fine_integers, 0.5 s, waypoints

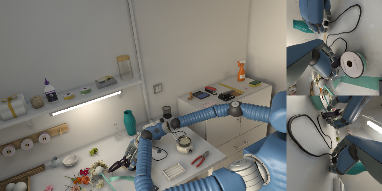R 846 408 34, 70 11 -71, 6 98 21, 53, tips 26 35 198, 37 115 200, 7 115 199, -22 116 194. L 668 626 43, 3 61 -79, -90 36 25, 43, tips 27 -41 197, 37 -109 199, 7 -112 199, -22 -114 194. Camera -441 898 1082, 84 -34 -43, -44 -89 -15
84568,40830,3351,1714,23619,2256,5343,2616,3549,19819,3681,11480,19979,714,11484,19941,-2187,11601,19368,66776,62582,4267,-14055,22701,7505,4272,2705,-4142,19687,3664,-10854,19915,734,-11153,19879,-2185,-11383,19365

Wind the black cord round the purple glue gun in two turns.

84958,40906,3199,1725,23528,2285,5344,2594,3513,19824,3680,11477,19938,711,11407,19860,-2191,11595,19373,66721,62777,3858,-14037,22693,7448,5036,2659,-3636,19758,3665,-11302,19953,732,-11219,19930,-2189,-11374,19370
